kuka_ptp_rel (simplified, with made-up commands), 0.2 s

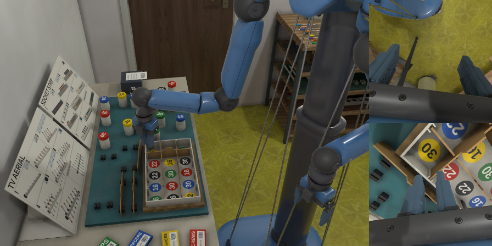R joints 30 4 100 0 -104 -57, 410 -405 103, 0 0 -100, -45 89 0, 21. L joints -3 -45 138 0 -93 0, 169 211 117, 0 0 -100, 5 100 0, 94. Torso joints 831. Base. Camera 885 564 1042, -44 -65 -62, -81 58 -3

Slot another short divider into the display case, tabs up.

R: PTP_REL {A1 0.34, A2 3.35, A3 -4.02, A4 -0.06, A5 0.58, A6 -15.08}
